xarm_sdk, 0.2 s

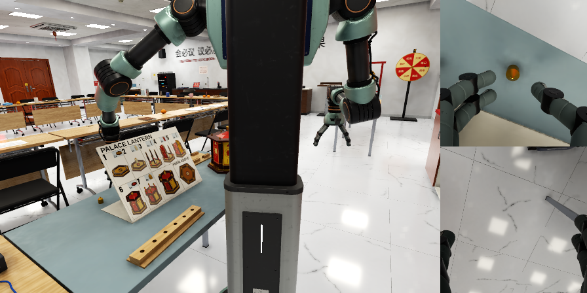R 452 -319 924, 0 0 -100, 0 100 0, 126, tips 0 -75 146, 12 74 147, -12 74 147. L 196 664 815, -3 0 -100, 100 0 -3, 38, tips 0 28 145, 12 -27 147, -12 -27 147. Base. Camera -754 -2 1249, 94 18 -28, 18 -98 -3
right.set_servo_cartesian([452.2, -319.3, 924.0, -180.0, -0.1, 180.0])
right.set_gripper_position(850)
right.move_thumb(0.0, -74.9, 145.6)
right.move_index(11.5, 73.7, 146.7)
right.move_middle(-11.5, 73.7, 146.7)
left.set_servo_cartesian([196.0, 663.9, 814.7, -178.5, 0.2, 90.1])
left.set_gripper_position(256)
left.move_thumb(0.0, 28.2, 145.4)
left.move_index(11.5, -27.3, 146.9)
left.move_middle(-11.5, -26.6, 146.9)
base.move(0.0, 0.0, 0.0)

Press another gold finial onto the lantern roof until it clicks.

right.set_servo_cartesian([452.6, -319.4, 923.7, -180.0, -0.1, 180.0])
right.move_index(11.5, 73.6, 146.8)
right.move_middle(-11.5, 73.6, 146.8)
left.set_servo_cartesian([194.6, 664.5, 814.1, -178.5, 0.1, 90.0])
left.move_thumb(0.0, 28.0, 145.8)
left.move_index(11.5, -27.2, 147.2)
left.move_middle(-11.5, -26.7, 146.9)
base.move(0.0, -0.1, 0.0)
